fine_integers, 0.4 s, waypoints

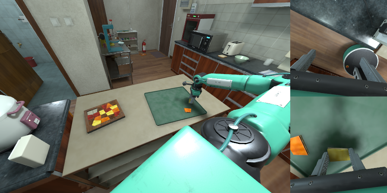R 349 -718 859, -1 0 -100, 66 -75 0, 49. L 498 463 1057, 0 0 -100, 0 -100 0, 110. Base. Head -37 42. Camera 119 -52 1429, 59 -45 -67, -61 -79 0
34904,-71825,85866,-29399,-11074,106,4893,49813,46301,105741,31412,24,-21,11000,0,0,0,-6545,7360

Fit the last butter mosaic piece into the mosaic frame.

42525,-58383,89273,-31266,-3888,101,3893,49826,46351,105709,31404,23,-4,11000,-3,-5,0,-6538,7361
